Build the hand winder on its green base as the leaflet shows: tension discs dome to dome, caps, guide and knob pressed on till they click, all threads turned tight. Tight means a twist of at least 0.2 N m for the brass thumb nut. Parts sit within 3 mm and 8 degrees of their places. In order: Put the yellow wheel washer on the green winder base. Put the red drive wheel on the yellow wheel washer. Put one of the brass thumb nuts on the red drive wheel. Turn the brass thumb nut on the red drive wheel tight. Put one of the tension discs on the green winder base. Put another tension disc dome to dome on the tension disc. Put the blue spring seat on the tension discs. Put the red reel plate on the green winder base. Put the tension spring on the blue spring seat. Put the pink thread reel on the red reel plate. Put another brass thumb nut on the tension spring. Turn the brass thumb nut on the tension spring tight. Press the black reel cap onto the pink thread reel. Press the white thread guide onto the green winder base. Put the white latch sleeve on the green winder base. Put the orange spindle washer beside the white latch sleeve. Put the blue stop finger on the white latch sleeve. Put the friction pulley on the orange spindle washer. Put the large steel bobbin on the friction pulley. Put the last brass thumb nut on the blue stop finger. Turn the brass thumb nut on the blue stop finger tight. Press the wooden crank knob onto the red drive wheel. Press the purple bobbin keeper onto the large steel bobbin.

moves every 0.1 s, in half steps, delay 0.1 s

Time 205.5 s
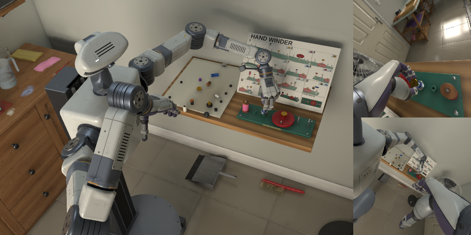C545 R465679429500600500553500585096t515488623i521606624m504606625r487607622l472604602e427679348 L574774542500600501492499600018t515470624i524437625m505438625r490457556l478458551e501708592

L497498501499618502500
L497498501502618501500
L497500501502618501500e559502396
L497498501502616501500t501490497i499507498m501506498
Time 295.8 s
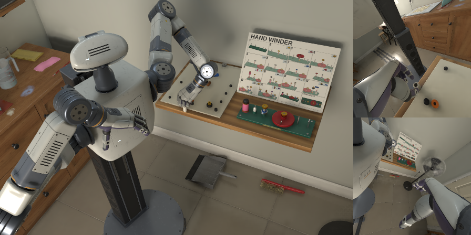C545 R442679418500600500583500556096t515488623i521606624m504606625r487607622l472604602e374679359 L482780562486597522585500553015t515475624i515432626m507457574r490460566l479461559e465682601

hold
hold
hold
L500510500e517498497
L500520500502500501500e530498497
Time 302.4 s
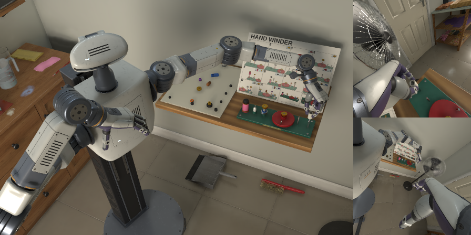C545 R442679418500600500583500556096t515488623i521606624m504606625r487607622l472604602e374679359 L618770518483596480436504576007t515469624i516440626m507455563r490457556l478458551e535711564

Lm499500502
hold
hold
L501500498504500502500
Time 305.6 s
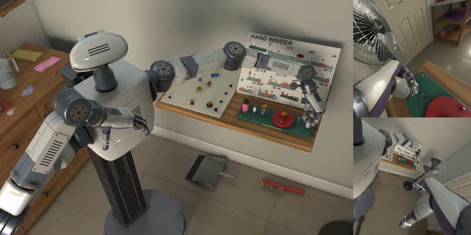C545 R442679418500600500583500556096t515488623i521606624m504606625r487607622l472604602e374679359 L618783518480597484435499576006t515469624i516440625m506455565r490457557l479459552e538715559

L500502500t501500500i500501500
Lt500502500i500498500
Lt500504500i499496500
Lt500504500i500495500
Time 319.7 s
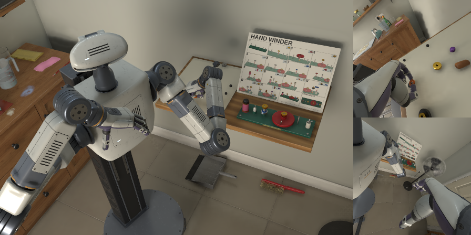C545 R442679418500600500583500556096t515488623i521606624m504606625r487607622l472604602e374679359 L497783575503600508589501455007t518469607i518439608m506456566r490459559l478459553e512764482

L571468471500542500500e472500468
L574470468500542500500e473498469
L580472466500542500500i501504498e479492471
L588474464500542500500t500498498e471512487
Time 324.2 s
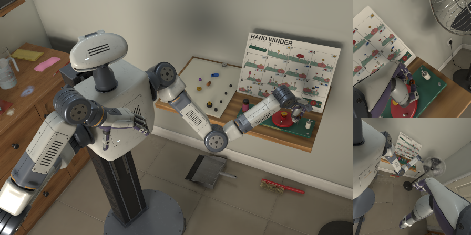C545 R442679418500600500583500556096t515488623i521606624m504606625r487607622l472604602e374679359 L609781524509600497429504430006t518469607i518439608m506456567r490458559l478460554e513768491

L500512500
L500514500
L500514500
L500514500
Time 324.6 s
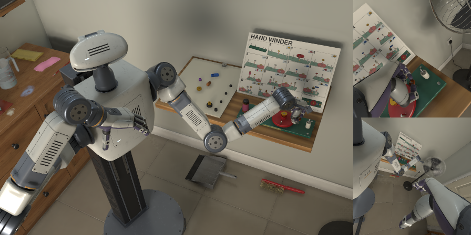C545 R442679418500600500583500556096t515488623i521606624m504606625r487607622l472604602e374679359 L609783524509600497429504430006t518469607i518439608m506456567r490458559l478460554e512769491

L500512500
L500512500
L500512500
L500512500
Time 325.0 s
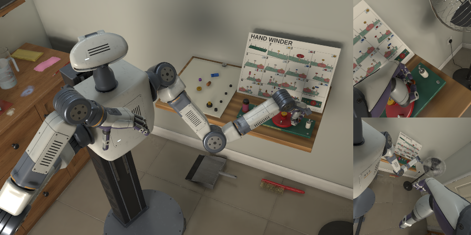C545 R442679418500600500583500556096t515488623i521606624m504606625r487607622l472604602e374679359 L609786524509600497429504430006t518469607i518439608m506456567r490458559l478460554e511769491

L500512500
L500512500
L500514500
L500514500
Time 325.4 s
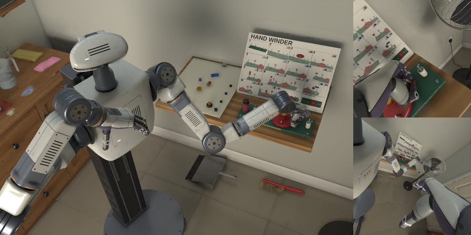C545 R442679418500600500583500556096t515488623i521606624m504606625r487607622l472604602e374679359 L609788524509600497429504430006t518469607i518439608m506456567r490458559l478460554e510770492

L500512500
L500510500
L500506500t500499499m500500501r500500501
L500504500i500501500
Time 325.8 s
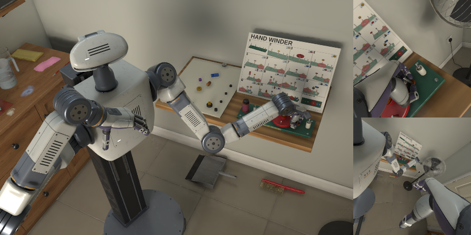C545 R442679418500600500583500556096t515488623i521606624m504606625r487607622l472604602e374679359 L609791524509600497429504430006t518469607i518439608m506456567r490458559l478460554e510771492

Lt500501500i500499500m500500499r500500499
Lt500503500i500497500m500500499r500500499
L500500500t500505501i500496500
hold
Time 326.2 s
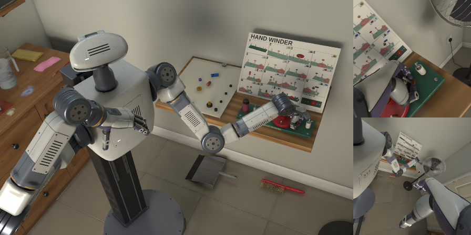C545 R442679418500600500583500556096t515488623i521606624m504606625r487607622l472604602e374679359 L609791524509600497429504430008t518470606i518438608m506456567r490458559l478460555e509771492

hold
Lt500502500
hold
Lt499501500
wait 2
L500490500
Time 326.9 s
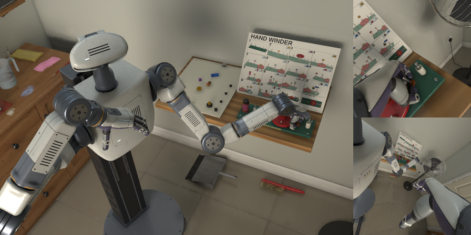C545 R442679418500600500583500556096t515488623i521606624m504606625r487607622l472604602e374679359 L609791524509600497429504430013t517474607i518435609m506456567r490458559l478460555e510771492

L500480500
L500464500t500499500i499499499m500500502r500500502l500500501
L500458500t500498500m500500505r500502503l500500502
L500448500m500500506r500501505
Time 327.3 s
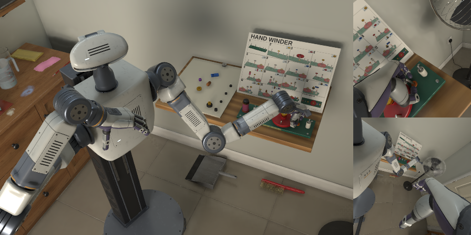C545 R442679418500600500583500556096t515488623i521606624m504606625r487607622l472604602e374679359 L609787524509600497429504430013t517474607i517434608m506456568r490458560l478460555e510770491

L499446502r500502503l500500502
L491452509500508500500m500500503r500500502
L483462520499518497500r500500502l501500502
L474470538497528492500
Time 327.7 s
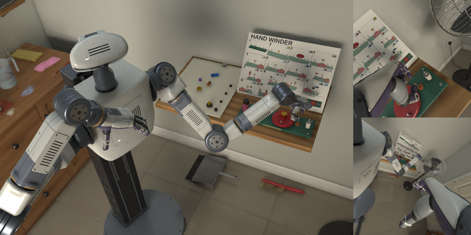C545 R442679418500600500583500556096t515488623i521606624m504606625r487607622l472604602e374679359 L607776525510599496426505433012t517472607i517433608m506457574r490460565l478460558e513768491

L468474554493530483500
L464480567490528475500l500501501
L463484573489524470500
L454486582490518466500
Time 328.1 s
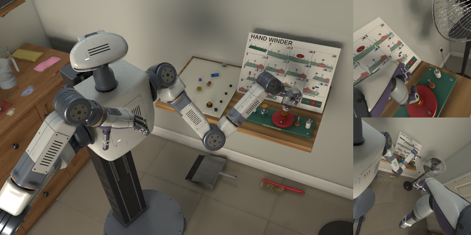C545 R442679418500600500583500556096t515488623i521606624m504606625r487607622l472604602e374679359 L602772535521597489416512447012t517472607i517433608m506457574r490460566l479461559e510772496

L442486592496510464500
L433486594503502468500
L425486590509498473500
L420488583516494481500
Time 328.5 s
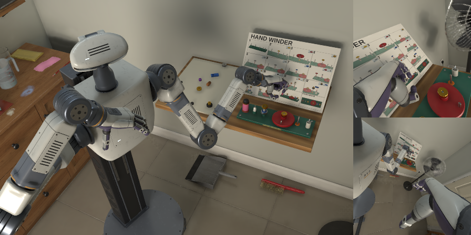C545 R442679418500600500583500556096t515488623i521606624m504606625r487607622l472604602e374679359 L591769553541590486418530452012t517472607i517433608m506457574r490460566l478461559e501780505

L415490580522490488500t500502500i500498500
L414490573525488495500
L408492570530488499500i500499500
L408494566531488505500
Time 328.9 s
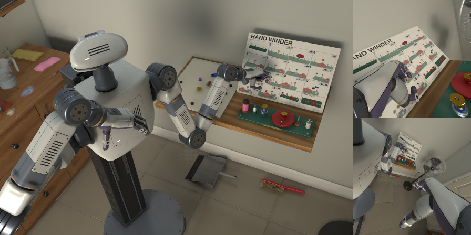C545 R442679418500600500583500556096t515488623i521606624m504606625r487607622l472604602e374679359 L575766569548587502424544452014t517474607i517432608m506457574r490460566l478461559e489785512

L405496564532490507500
L403496563532494512500
L404498561533498514500e420510543
L404502561534506517500e409506551
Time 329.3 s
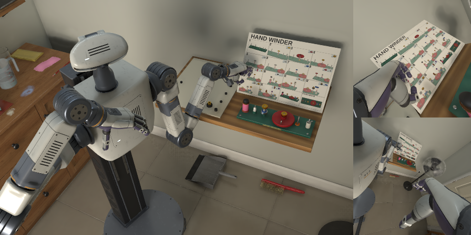C545 R442679418500600500583500556096t515488623i521606624m504606625r487607622l472604602e374679359 L553765584542587527423550460015t517474607i517432608m506457574r490460566l478461559e470789520

L408506559531512518500e415500544
L411510556530520520500e428496535
L421512550527526518500e449494526
L435514544520532517500e466494528
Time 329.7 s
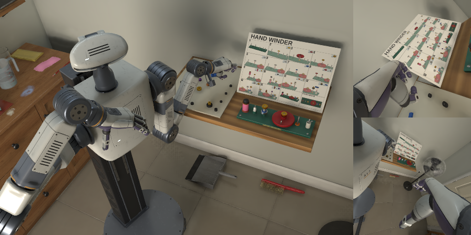C545 R442679418500600500583500556096t515488623i521606624m504606625r487607622l472604602e374679359 L537767595536585540415547477015t517474607i517432608m506457574r490460566l478461559e458789526

L446514540517536515500e482494531
L458514535513538513500e485492539
L464514531512538513500e472486551
L469512529510540512500e459480562
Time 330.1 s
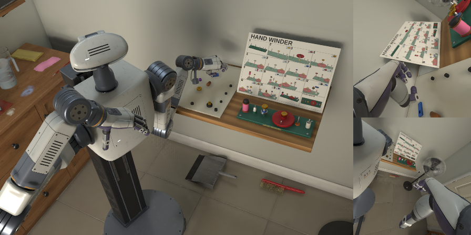C545 R442679418500600500583500556096t515488623i521606624m504606625r487607622l472604602e374679359 L527769602537583540408539504015t517474607i517432608m506457574r490460566l478461559e453788532

L473514527507540513500e459476567
L480514526505540512500e468474567
L488514523503540513500
L491514522503540513500
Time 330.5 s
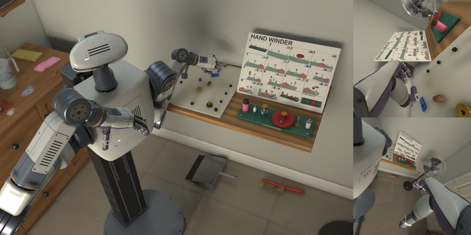C545 R442679418500600500583500556096t515488623i521606624m504606625r487607622l472604602e374679359 L523772607541585534410531531015t517474607i517432608m506457574r490460566l478461559e445784545

L494514521503540513500
L494514521501540512500
L496514521500540513500
L499514520502540514500
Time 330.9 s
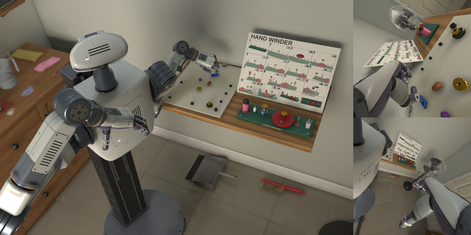C545 R442679418500600500583500556096t515488623i521606624m504606625r487607622l472604602e374679359 L521775611542588524420523555015t517474607i517432608m506457574r490460566l478461559e443778558

L503514520502540514500
L503514520501540516500
L506514519501540516500e510452564
L507514517503540517500e502440566
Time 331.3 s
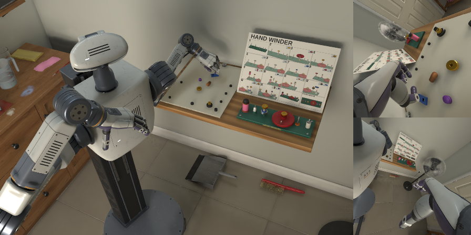C545 R442679418500600500583500556096t515488623i521606624m504606625r487607622l472604602e374679359 L522778614538592513436515575015t517474607i517432608m506457574r490460566l478461559e444770570

L508516520503538517500e506438564
L508516520503538517500
L510516521503538517500
L510516521504538515500
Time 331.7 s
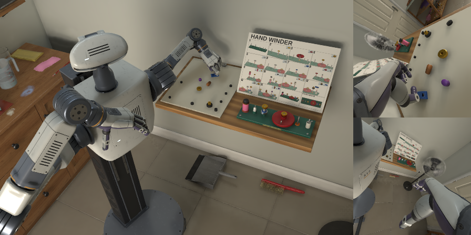C545 R442679418500600500583500556096t515488623i521606624m504606625r487607622l472604602e374679359 L523781618530595506457508590015t517474607i517432608m506457574r490460566l478461559e446758583

L509518522505538516500
L508516524505536516500
L506516523504532513500
L503516521503526508500
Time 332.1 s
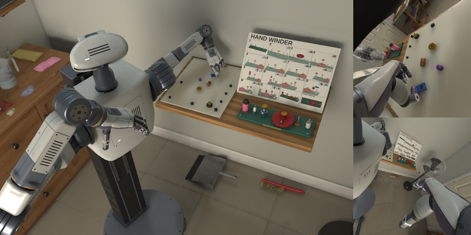C545 R442679418500600500583500556096t515488623i521606624m504606625r487607622l472604602e374679359 L524785622520598502480502598015t517474607i517432608m506457574r490460566l478461559e455750591

L500514518502518505500
L499506511501510503500
L498502504502504501500
hold
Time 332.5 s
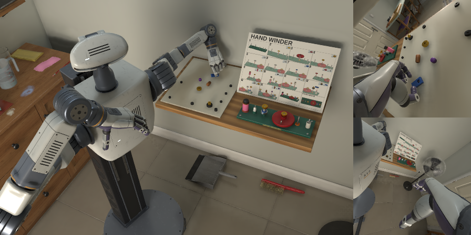C545 R442679418500600500583500556096t515488623i521606624m504606625r487607622l472604602e374679359 L524787625517598501491501600015t517474607i517432608m506457574r490460566l478461559e461745594

hold
hold
L500512500
L500524500
L500528500
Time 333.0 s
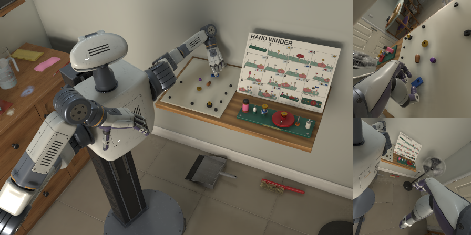C545 R442679418500600500583500556096t515488623i521606624m504606625r487607622l472604602e374679359 L524787625518598502492500600015t517474607i517432608m506457574r490460566l478461559e461745594

L500524500
L500516500
L500510500
hold
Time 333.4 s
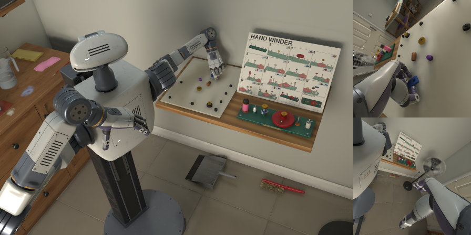C545 R442679418500600500583500556096t515488623i521606624m504606625r487607622l472604602e374679359 L524792625518598501492500600015t517474607i517432608m506457574r490460566l478461559e461747593

hold
hold
Lt500495500i500504501
hold
Li500504501
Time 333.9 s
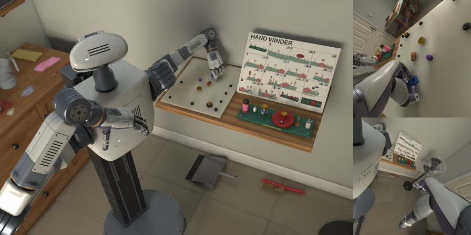C545 R442679418500600500583500556096t515488623i521606624m504606625r487607622l472604602e374679359 L524792625518598501492500600011t517472607i517434607m506457574r490460566l478461559e462747593

Li501505500
hold
Lt500502499i500501500
Lt501499498i500501499m500500499r500500499l501500499
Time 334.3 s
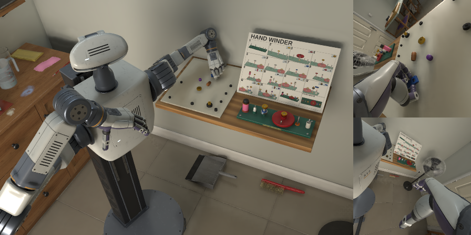C545 R442679418500600500583500556096t515488623i521606624m504606625r487607622l472604602e374679359 L524792625518598501492500600008t517470607i518438607m506457574r490460566l478461559e462747593

Lt501496498i500503499m500500497r500500497l501500497
hold
Lt500496499i500504499m500500497r500500497l501500497
Lt500496499i501505499m500500497r500500497l501499498
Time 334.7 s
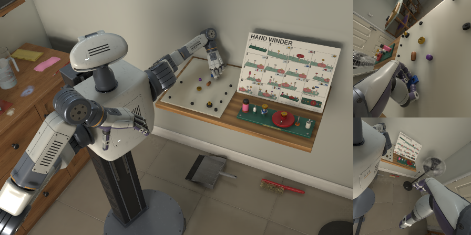C545 R442679418500600500583500556096t515488623i521606624m504606625r487607622l472604602e374679359 L524792625518598501492500600007t518469606i518438607m506456571r490460563l479461557e462747593

Lm500500497l501499498
Lm500500497r500500497l500500498
Lm500500497l500500498
L500498500m500500497r500499497l500500498
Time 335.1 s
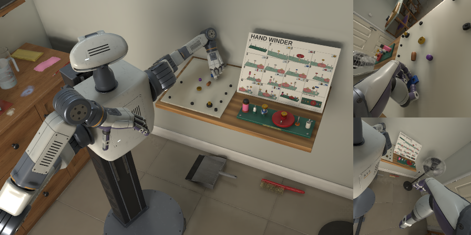C545 R442679418500600500583500556096t515488623i521606624m504606625r487607622l472604602e374679359 L524792625518598501492500600007t518469606i518438607m507456568r490460560l479460554e462747593

L500494500
L500484500m500500497l500499498
L501476498t500498499i500503499m500499498r499499499l500499499
L505472489501492498500t500499499i500502499m500499501r499499500l500499501
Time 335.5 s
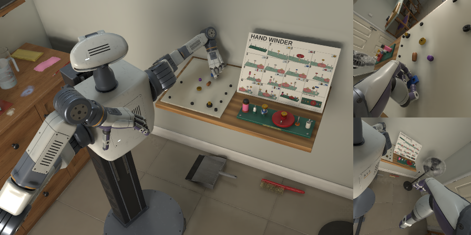C545 R442679418500600500583500556096t515488623i521606624m504606625r487607622l472604602e374679359 L524790625517598501491500600007t518469606i518438608m507456564r490459558l479460552e461746593

L511472479503482499500m500500503r500499502l500500502
L520464465504470497500
L527454455505462498500m500500502r500500502l500501502
L532446449507458499500
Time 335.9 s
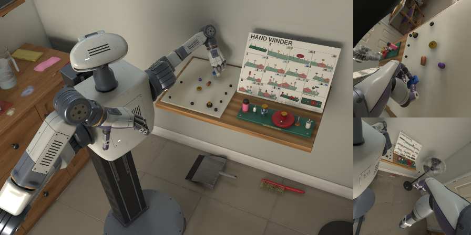C545 R442679418500600500583500556096t515488623i521606624m504606625r487607622l472604602e374679359 L528783619518598507474497597007t518469606i518438608m507456567r490458560l478460554e456750591

L534446446508458502500
L538446443506458501500
L539450441506458501500
L541452436506456501500
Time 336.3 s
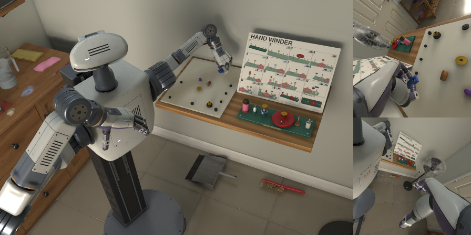C545 R442679418500600500583500556096t515488623i521606624m504606625r487607622l472604602e374679359 L534773610514598516451493587007t518469606i518438608m507456567r490458560l478460555e454753588

L542458434505456503500
L543464432504458502500
L545468433504458500500
L545472433504458500500
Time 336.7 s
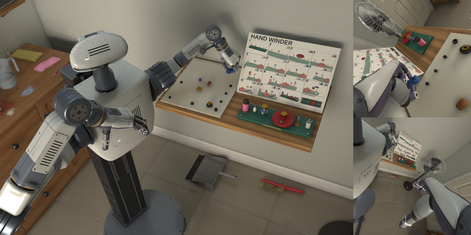C545 R442679418500600500583500556096t515488623i521606624m504606625r487607622l472604602e374679359 L543764596506597524426488566007t518469606i518438608m507456567r490458560l478460555e457756587

L548478432503456499500e540508496
L548484432503458499500e547508495
L549486433504458497500
L551490434505458498500
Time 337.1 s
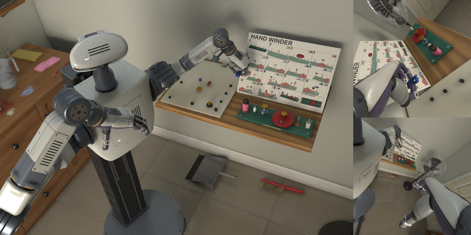C545 R442679418500600500583500556096t515488623i521606624m504606625r487607622l472604602e374679359 L551761584499596527411487545007t518469606i518438608m507456567r490458560l478460555e463757586

L551494434505456498500i501503498
L554498433505456498500
L556502434504458497500i501504498
L560504434505458498500t500498499r500500499
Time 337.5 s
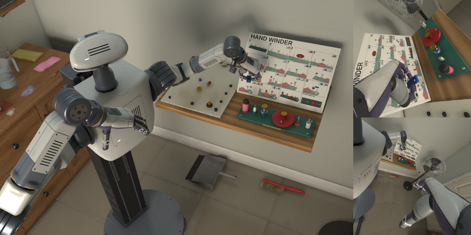C545 R442679418500600500583500556096t515488623i521606624m504606625r487607622l472604602e374679359 L561760571492595529402487516007t518469606i518438607m507456567r490458560l478460555e475755586

L563506433505458498500m500500499l501499499
L566508432505458498500t499499500i500503499
L567510433505458498500
L570512432505456498500t500498499i501504498e606444477
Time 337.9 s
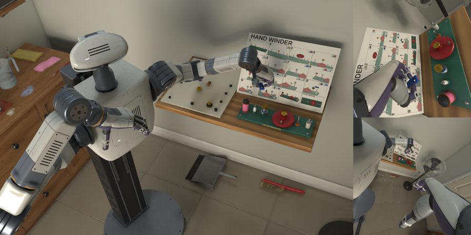C545 R442679418500600500583500556096t515488623i521606624m504606625r487607622l472604602e374679359 L573761558484594529402488487007t517469607i518438608m507456566r490458559l479459554e493750584

L571512435504458497500r500500499
L566514439502462496500t501497498i501505498m500500499r500499498l500500499
L563512442502466496500t500496498m500500498l500499498e586426467
L557512448502470496500m500500497r500499498e577420467
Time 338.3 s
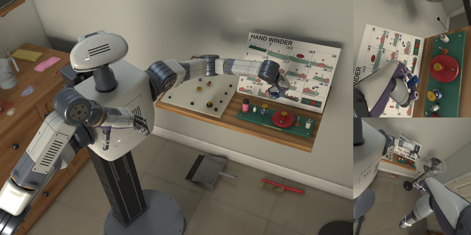C545 R442679418500600500583500556096t515488623i521606624m504606625r487607622l472604602e374679359 L586764545478594527409490461007t518469606i518438607m507456566r490458558l479459553e514739578

L553510457500472496500i501506497m500499498e566434462
L548512464498474495500r500499498l500500499e550474454
L544512466498476495500e542510443
L553516457499474493500t500497499i500505498
